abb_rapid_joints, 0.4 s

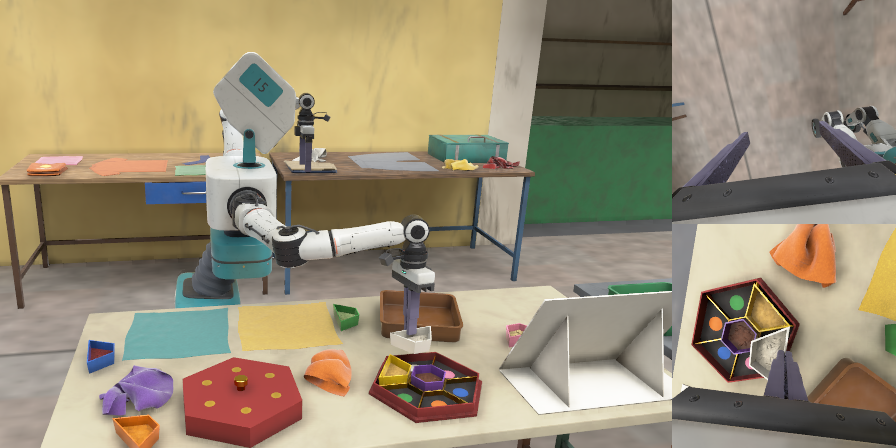R joints 87 79 -76 73 -98 100 162, 423 -611 904, 1 -7 -100, -19 98 -7, 2. L joints 10 122 4 93 123 -102 5, 334 496 1085, 0 0 -100, 0 -100 0, 128. Torso joints 283. Base. Camera -72 -1913 1606, 21 93 -30, 98 -21 4
T_ROB_R: MoveAbsJ [87.2,78.8,-76.0,73.3,-98.0,99.7,162.2], vmax, fine, tool0;
T_ROB_R: g_MoveTo 2.0;
T_ROB_L: MoveAbsJ [10.0,121.8,3.9,93.1,122.8,-101.6,4.8], vmax, fine, tool0;
T_ROB_L: g_MoveTo 128.0;
Set_torso [283.0];
Set_base [0.0,0.0,0.0];

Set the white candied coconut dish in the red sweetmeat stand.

T_ROB_R: MoveAbsJ [85.3,77.0,-76.2,70.8,-99.0,97.7,171.9], vmax, fine, tool0;
T_ROB_R: g_MoveTo 0.5;
Set_base [0.1,0.0,0.0];
